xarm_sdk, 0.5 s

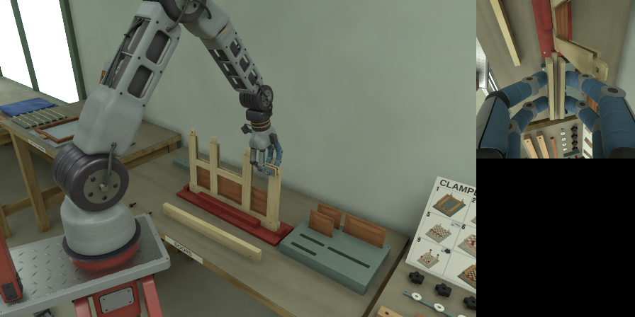R 289 -538 317, -1 -21 -98, 31 -93 20, 15, tips 19 -16 146, 18 16 146, -18 15 146, -18 -16 146. Base. Camera -582 21 872, 79 -41 -45, -45 -89 1
arm.set_servo_cartesian([288.5, -538.0, 317.0, 168.4, 4.2, 17.8])
arm.set_gripper_position(104)
arm.move_thumb(18.7, -15.6, 146.1)
arm.move_index(18.4, 15.7, 145.6)
arm.move_middle(-18.4, 15.3, 145.6)
arm.move_ring(-18.4, -16.2, 146.3)
base.move(0.0, 0.0, 0.0)

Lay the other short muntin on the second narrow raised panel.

arm.set_servo_cartesian([375.3, -558.7, 356.2, 170.2, 0.2, 23.8])
arm.set_gripper_position(4)
arm.move_thumb(18.7, -4.6, 141.6)
arm.move_index(18.4, 1.3, 140.0)
arm.move_middle(-18.4, 0.9, 140.1)
arm.move_ring(-18.4, 0.0, 139.7)
base.move(0.1, 0.0, 0.0)
